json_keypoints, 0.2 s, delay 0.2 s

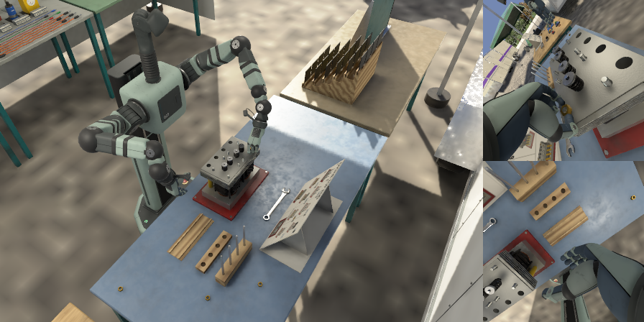R 441 -286 282, -3 87 -49, -1 -50 -87, 60, tips 12 3 105, 17 75 106, 3 76 105, -11 76 102. L 523 70 197, 0 0 -100, -21 98 0, 11, tips 14 -22 91, 15 -56 92, 5 -36 61, -8 -34 54. Base. Camera 1148 -945 1428, -38 56 -74, 84 55 -1
{"right": {"points": [444.5, -390.2, 341.6, 441.1, -266.1, 317.1, 440.0, -305.8, 247.5], "thumb": [12.5, 2.8, 104.8], "index": [17.5, 75.2, 105.8], "middle": [3.4, 75.7, 105.4], "ring": [-10.5, 76.4, 102.1]}, "left": {"points": [523.5, 70.0, 317.5, 520.1, 85.4, 197.5, 526.6, 54.8, 197.5], "thumb": [14.2, -22.3, 90.8], "index": [14.6, -56.2, 91.8], "middle": [5.2, -36.2, 60.7], "ring": [-8.5, -33.9, 54.4]}, "base": [0.0, 0.0, 0.000]}

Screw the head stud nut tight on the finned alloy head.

{"right": {"points": [444.4, -390.3, 341.5, 441.1, -266.1, 317.4, 439.9, -306.0, 247.2], "thumb": [12.5, 2.2, 104.7], "index": [17.4, 75.1, 105.8], "middle": [3.4, 76.2, 105.4], "ring": [-10.6, 76.9, 102.1]}, "left": {"points": [523.7, 71.6, 318.4, 509.3, 78.2, 198.4, 536.9, 64.3, 198.3], "thumb": [14.4, -22.9, 90.7], "index": [14.5, -56.3, 91.8], "middle": [5.2, -37.0, 62.1], "ring": [-8.4, -34.0, 55.1]}, "base": [0.0, 0.2, 0.000]}
